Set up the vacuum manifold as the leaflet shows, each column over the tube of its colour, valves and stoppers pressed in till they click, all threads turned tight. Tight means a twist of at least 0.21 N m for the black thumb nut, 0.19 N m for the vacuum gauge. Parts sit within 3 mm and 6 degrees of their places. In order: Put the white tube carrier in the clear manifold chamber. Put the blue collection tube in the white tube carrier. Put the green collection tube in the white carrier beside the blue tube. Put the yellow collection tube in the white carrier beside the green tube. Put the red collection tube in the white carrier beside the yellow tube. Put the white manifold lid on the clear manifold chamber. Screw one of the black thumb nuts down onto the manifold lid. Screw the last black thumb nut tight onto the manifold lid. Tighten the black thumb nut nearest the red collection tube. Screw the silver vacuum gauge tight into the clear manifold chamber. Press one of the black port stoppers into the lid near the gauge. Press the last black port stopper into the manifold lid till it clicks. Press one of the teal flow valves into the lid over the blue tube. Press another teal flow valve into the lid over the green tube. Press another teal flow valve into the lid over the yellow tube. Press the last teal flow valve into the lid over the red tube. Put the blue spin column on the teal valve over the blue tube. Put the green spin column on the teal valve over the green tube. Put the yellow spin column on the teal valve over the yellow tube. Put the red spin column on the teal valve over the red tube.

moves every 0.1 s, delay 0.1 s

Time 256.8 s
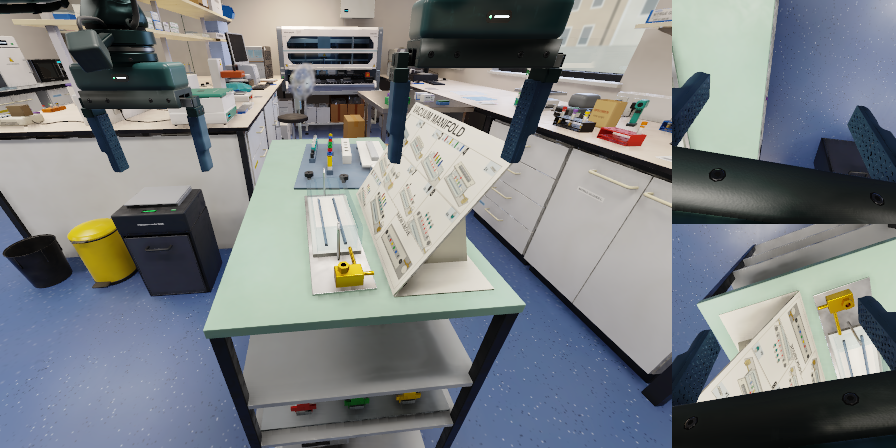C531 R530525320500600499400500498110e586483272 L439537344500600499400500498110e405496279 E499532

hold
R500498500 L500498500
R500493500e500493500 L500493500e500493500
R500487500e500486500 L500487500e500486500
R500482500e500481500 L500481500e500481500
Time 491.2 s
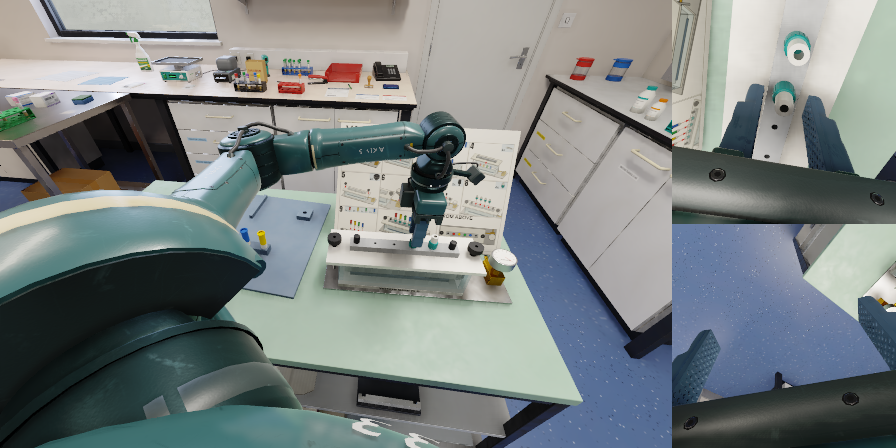C539 R589522268499600500432500573110e591480194 L541600355500600499491499400032e466552351 E547540

L476483502
L455490504500501501500
L442499506
L439504506499501500500
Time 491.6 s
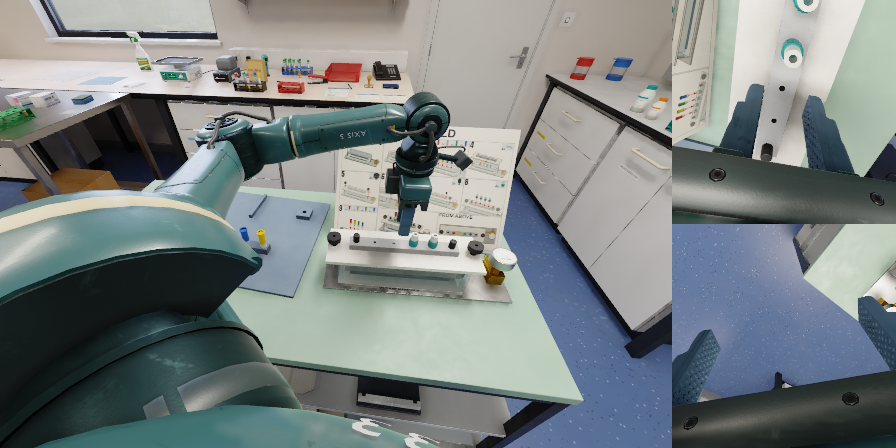C539 R589522268499600500432500573110e590480194 L528593356500600500490500401032e450548350 E547540

L438506506499502500500
L437507505
L438507506500501500500
L438507506500501500500
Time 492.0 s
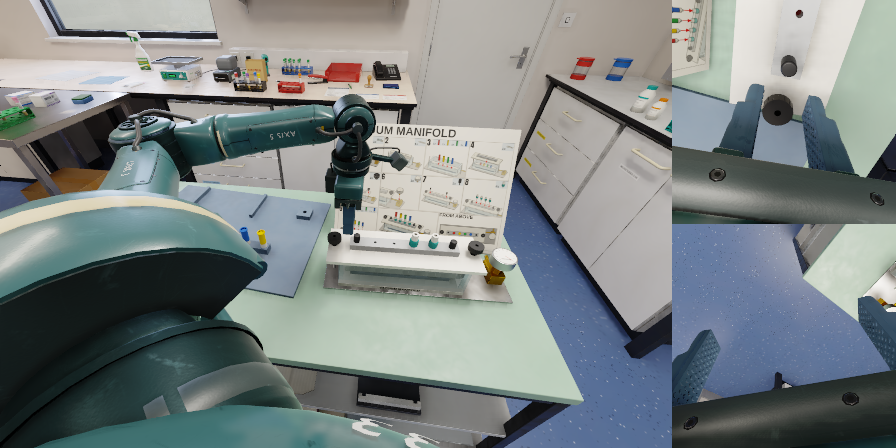C539 R589522268499600500432500573110e590480194 L500596359500600499488499401032e424544340 E547540

L438507506500502501500
L437508506
L438508506500501500500
L439507506500501500500e470484461
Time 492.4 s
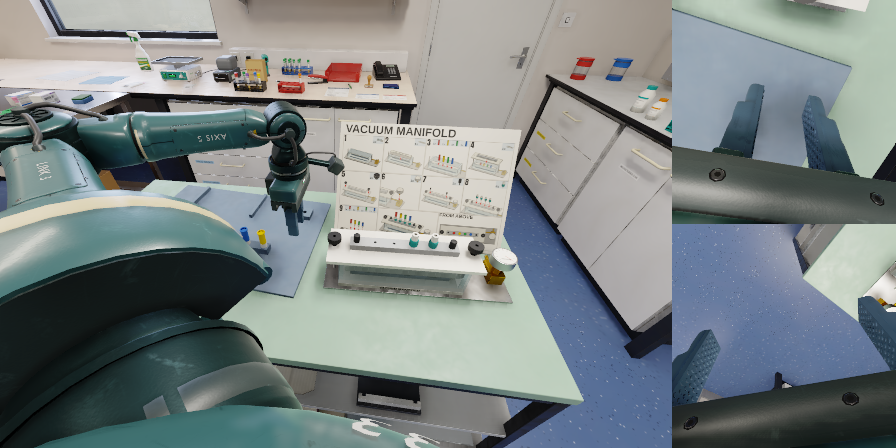C539 R589522268499600500432500573110e590480194 L472599362500600500486500401032e405536323 E547540

L438507506499502500500e475490463
L438507506
L439508506500501501500
L438508506500502501500
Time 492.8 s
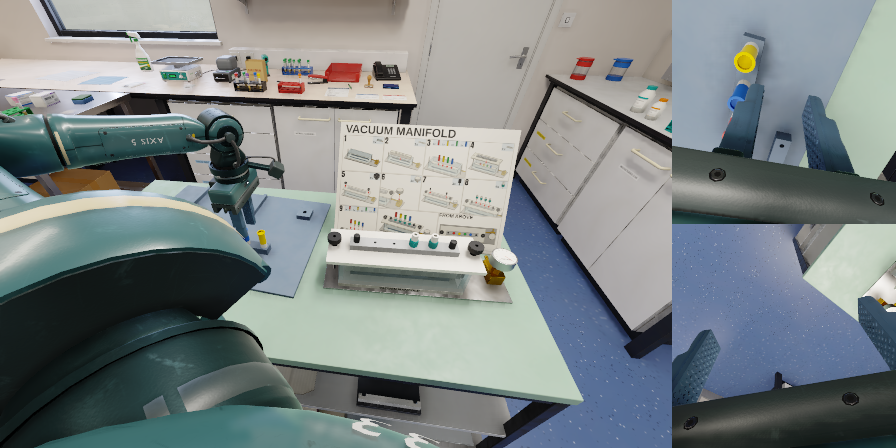C539 R589522268499600500432500573110e590480194 L448602364500600499484499401032e397532311 E547540

L438507506
L438507506500501500500e492498479
L438508506e494501484
L439508506500502501500e496504490
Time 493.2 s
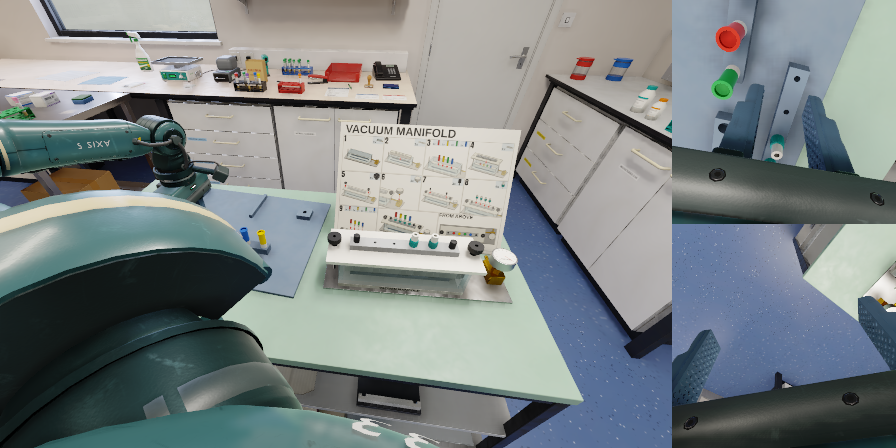C539 R589522268499600500432500573110e590480194 L417605367500600499482499402032e393529299 E547540

L440507506
L444509506500501500500
L461515504501501500500
L479521502
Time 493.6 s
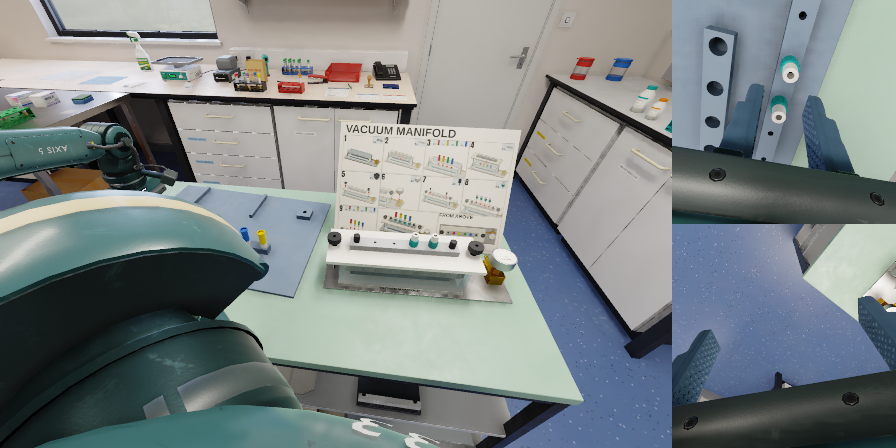C539 R589522268499600500432500573110e591480194 L392609370500600499480499402032e392532298 E547540

L492522501500501501500
L499519501
L500510501
L500503500
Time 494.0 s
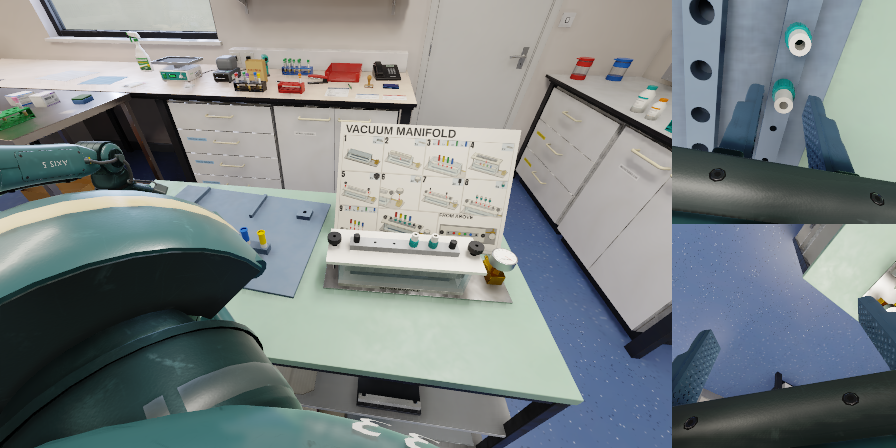C539 R589522268499600500432500573110e590480194 L388618370500600499479499402032e393534301 E547540

hold
hold
L500500500500500500468
hold
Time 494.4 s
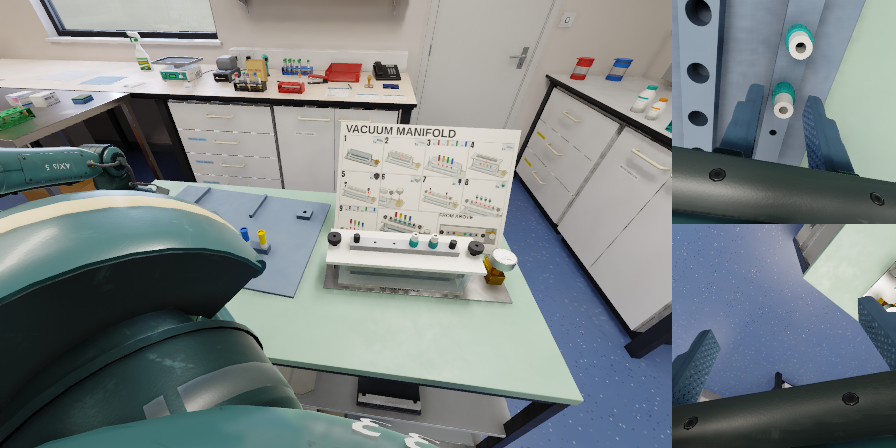C539 R589522268499600500432500573110e590480194 L388618370499600499479499402032e393534301 E547540

hold
hold
hold
hold
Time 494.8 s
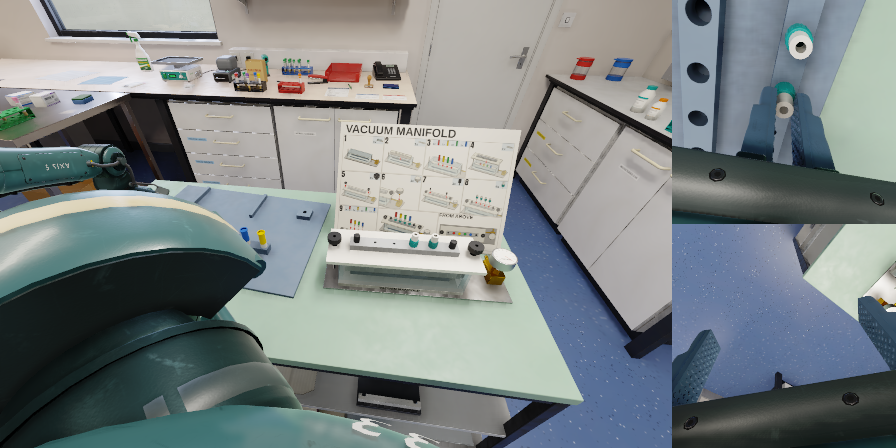C539 R589522268499600500432500573110e590480194 L388618370499600499479499402013e393534301 E547540

L500498500
L500488500
L502477500e498496494
L512466499500499500500e498491490
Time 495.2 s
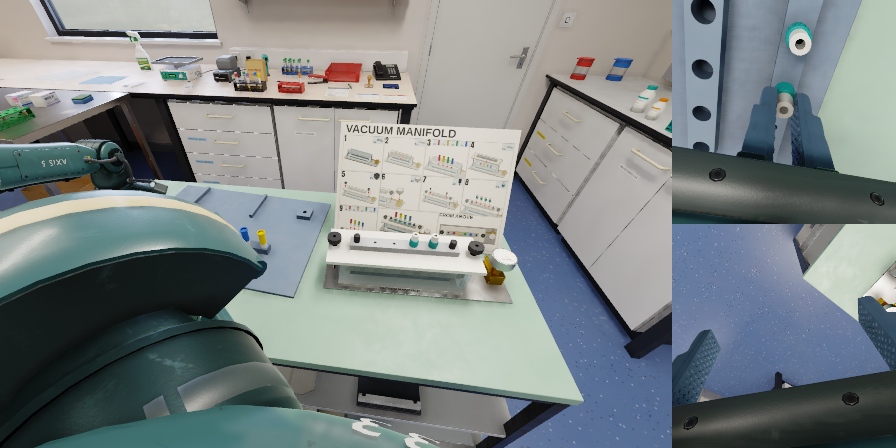C539 R589522268499600500432500573110e590480194 L389613370499600499478499402013e392533299 E547540

L525461498e498489489
L539470496500499500500
L549483495
L554490495499499500500
